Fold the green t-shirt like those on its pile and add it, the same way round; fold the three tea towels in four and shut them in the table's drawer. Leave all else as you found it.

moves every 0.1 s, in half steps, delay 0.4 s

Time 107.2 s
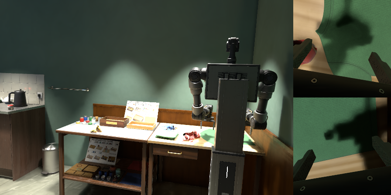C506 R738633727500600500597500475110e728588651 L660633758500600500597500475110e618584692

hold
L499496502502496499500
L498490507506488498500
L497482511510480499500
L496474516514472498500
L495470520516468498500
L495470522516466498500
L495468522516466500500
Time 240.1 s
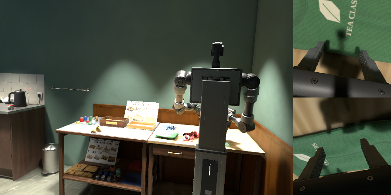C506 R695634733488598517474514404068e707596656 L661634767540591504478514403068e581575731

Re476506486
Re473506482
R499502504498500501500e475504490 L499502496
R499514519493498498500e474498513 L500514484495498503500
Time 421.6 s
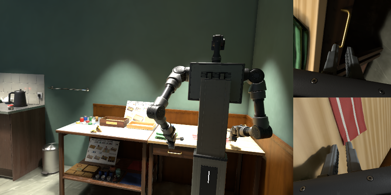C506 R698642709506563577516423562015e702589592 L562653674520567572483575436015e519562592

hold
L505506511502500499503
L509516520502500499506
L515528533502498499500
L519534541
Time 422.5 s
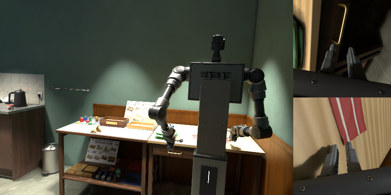C506 R698642709506563577516423562015e702589592 L562657675518566573484575436021e523564591

L520538544
L517538543502500499500
L515538542
L515538542
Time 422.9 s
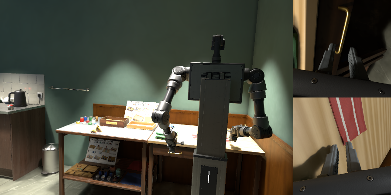C506 R698642710506563577516423562015e702589592 L566665684518565574485576437026e529572599

L511530534
L507522525
hold
hold
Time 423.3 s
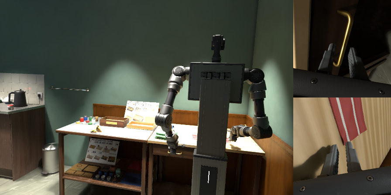C506 R698642710506563577516423562015e702589592 L570673693518564575485577438026e535579608

L499500498
L500500500
hold
hold
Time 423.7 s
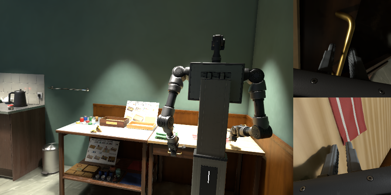C506 R698642710506563577516423562015e702589592 L571677699518564575485577438026e538583614

L500500500500500500491
hold
L499502498
hold
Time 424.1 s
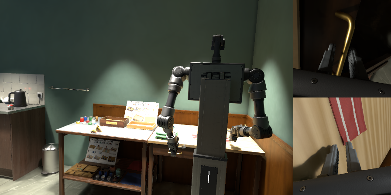C506 R698642709506563577516423562015e702589592 L571677699518564575485577438026e538583614

hold
hold
L500500500500500500492
hold
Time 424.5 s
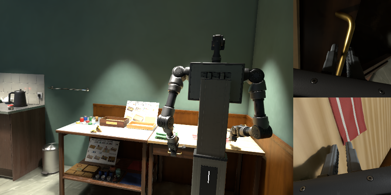C506 R698642709506563577516423562015e702589592 L571678699518564575485577438017e539583614

L501498502500500500496
hold
L501498502501500502496
hold
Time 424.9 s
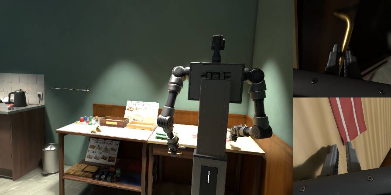C506 R698642710506563577516423562015e702589592 L571678698518564575485577438010e539583614

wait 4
L500498500
L498498494
L497498490
L496498485
L495498483
L495498483
L496498485
